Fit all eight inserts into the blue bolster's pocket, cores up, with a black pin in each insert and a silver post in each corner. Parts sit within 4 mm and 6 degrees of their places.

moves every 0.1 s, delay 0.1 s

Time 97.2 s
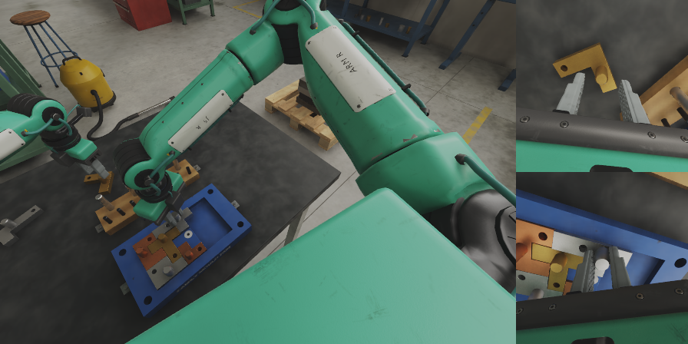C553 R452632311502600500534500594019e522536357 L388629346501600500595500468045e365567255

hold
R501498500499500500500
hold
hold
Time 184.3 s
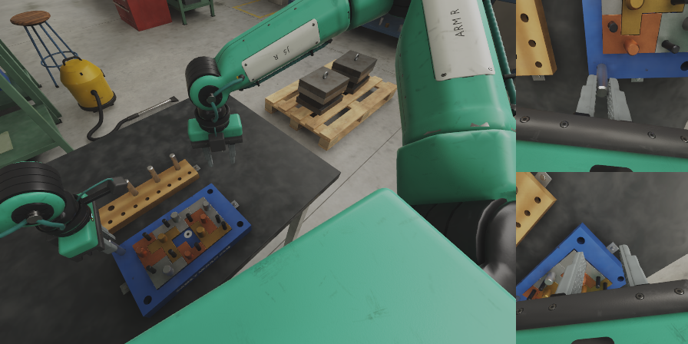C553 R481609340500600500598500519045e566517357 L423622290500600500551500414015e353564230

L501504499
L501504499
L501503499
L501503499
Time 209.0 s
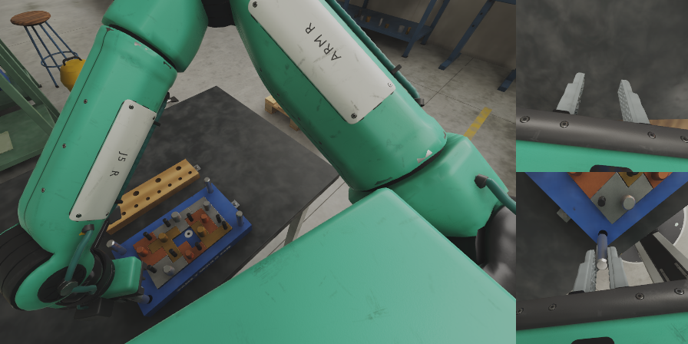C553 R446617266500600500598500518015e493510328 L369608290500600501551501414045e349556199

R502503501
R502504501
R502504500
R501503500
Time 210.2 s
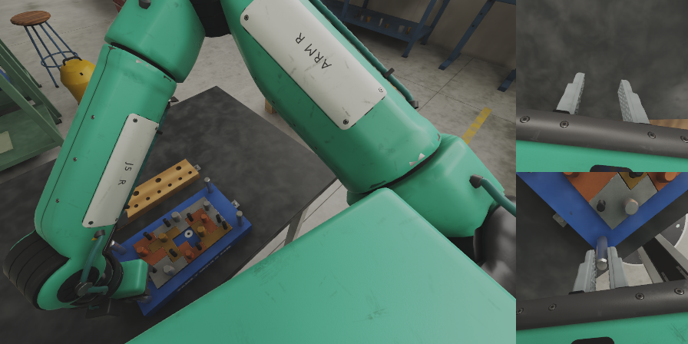C553 R447622267500600500598500518015e491513328 L369608290500600501551501414045e349556199

R501503499
R501504500
R501504500
hold
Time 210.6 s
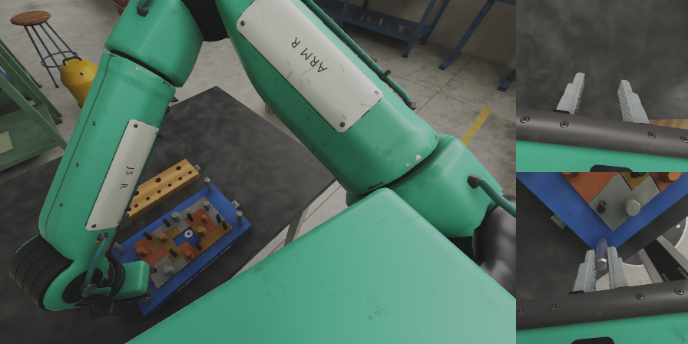C553 R446624267500600500598500518015e490514328 L369608290500600501551501414045e349556199

hold
R502500500500500501513
hold
R501500499500500500500
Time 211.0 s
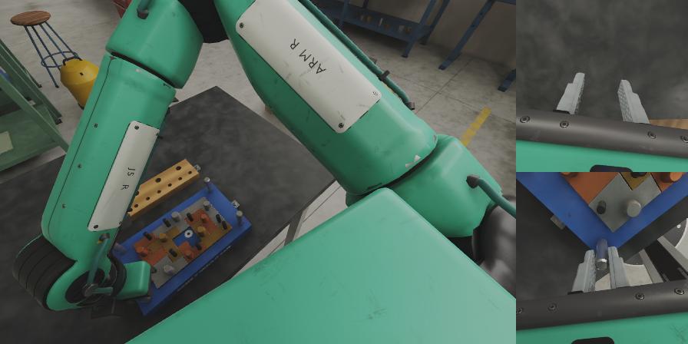C553 R446625267500600500598500518027e490514328 L369608290500600501551501414045e349556199

R501499499
R501497499
R502489500
R502481500
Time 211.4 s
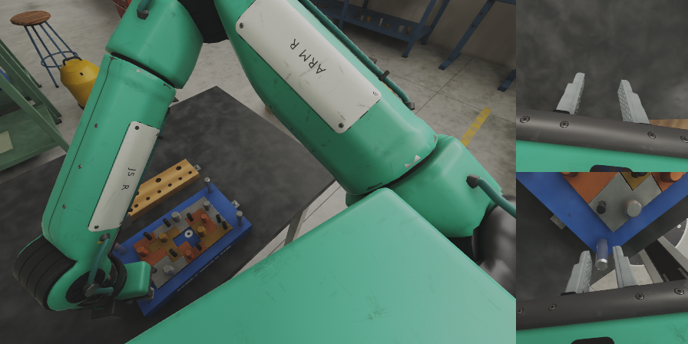C553 R446625267500600500598500518028e490514328 L369609290500600501551501414045e349556199

R503480502
R506482505500500500517
R514485513
R522485521
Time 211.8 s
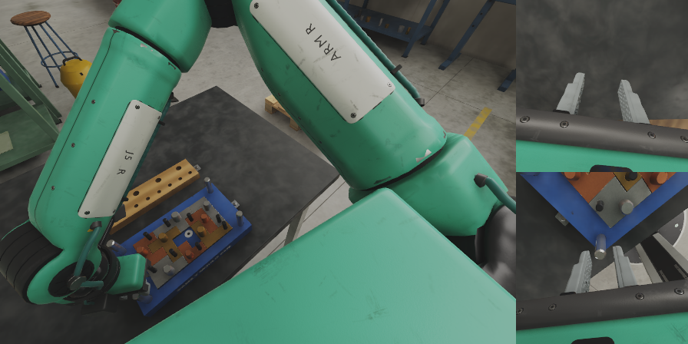C553 R447617268500600500598500518038e494510329 L369608290500600501551501414045e349556199

R529485529
R534485535
R536486537
R537487537e553492521
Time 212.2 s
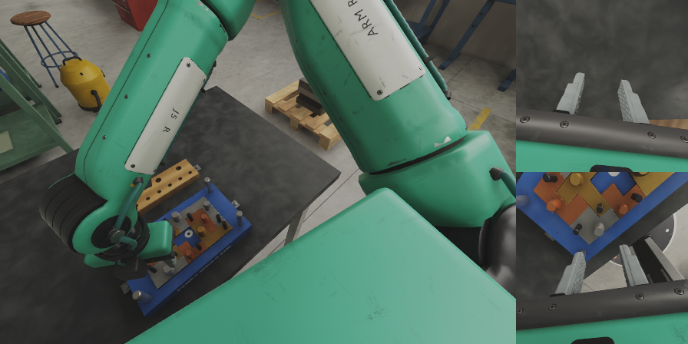C553 R459610280500600500598500518045e511505339 L369608290500600501551501414045e349556199

R536488537
R536488537
R537489538
R537489539501500500500
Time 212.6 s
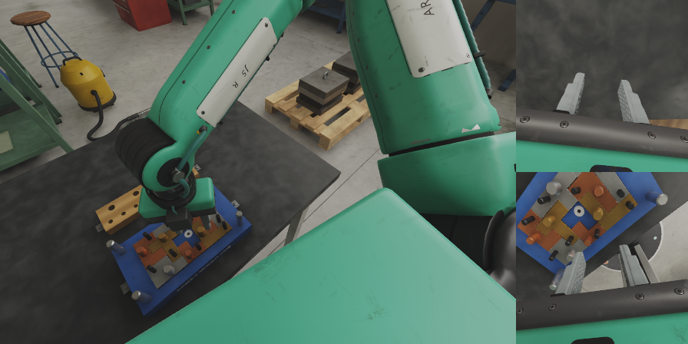C553 R474605297499600499598501518045e536503348 L369608290500600501551501414045e349556199

R537490538e563504506
R537490538
R536491537
R534492536
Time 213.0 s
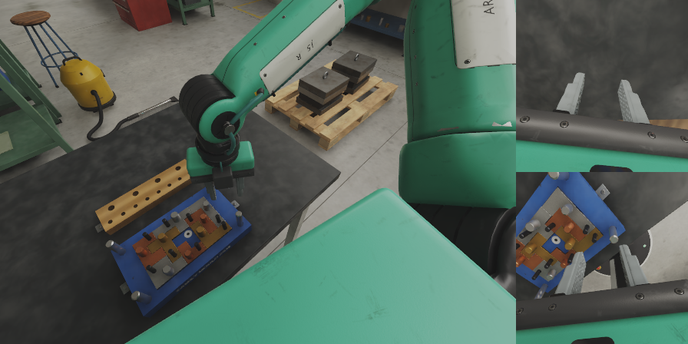C553 R490601313499600500598501518045e566505351 L369608290500600501551501414045e349556199

R531495533
R525498527e536511494
R518501519e523509496
R512504512e514512500
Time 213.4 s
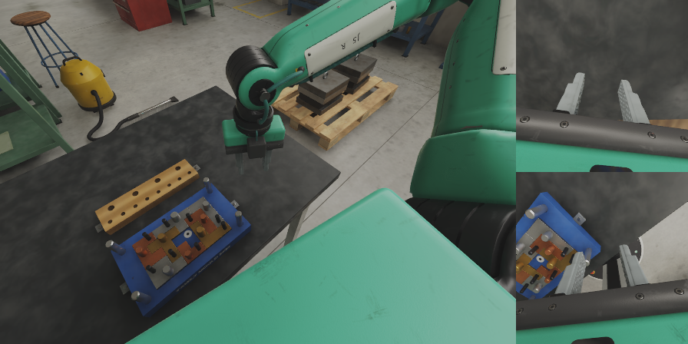C553 R503599327499600499598501519045e588511349 L369608290500600501551501414045e348556198

R506503506e506511502
R502501502e500505502
Re498501501
hold
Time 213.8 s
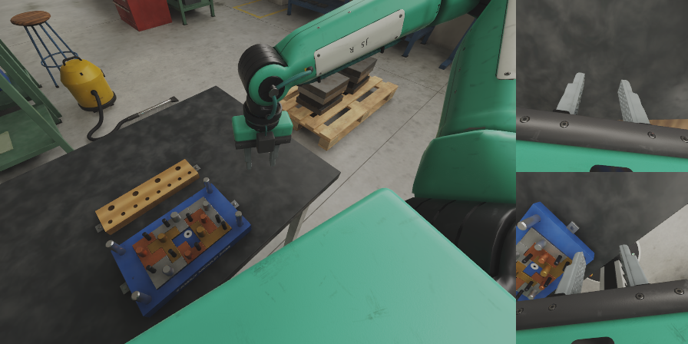C553 R506600331499600500598501518045e593515349 L369608290500600501551501414045e348556199

hold
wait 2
R500499499
hold
hold
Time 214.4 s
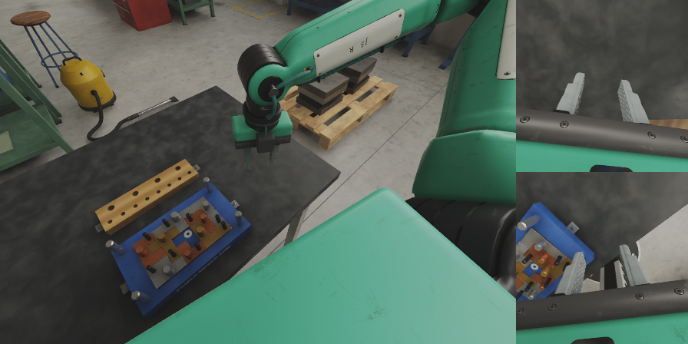C553 R506600331500600500598500518045e593515349 L369608290500600501551501414045e348556199

hold
hold
hold
hold
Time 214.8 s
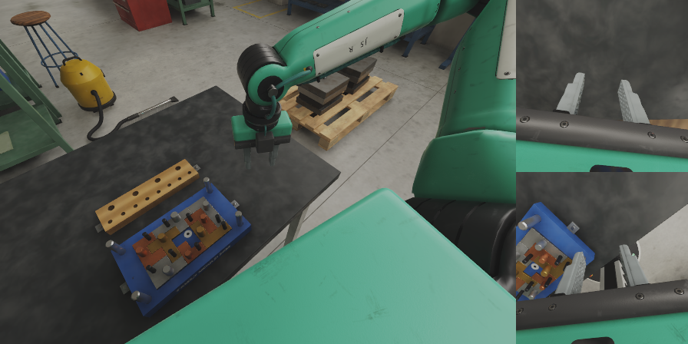C553 R506600331500600500598500518045e593515349 L369608290500600501551501414045e348556199

hold
hold
hold
hold
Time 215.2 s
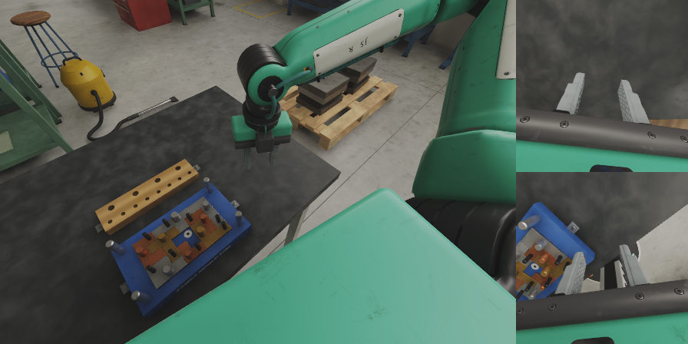C553 R506600331500600500598500518045e593515349 L369608290500600501551501414045e348556199

done
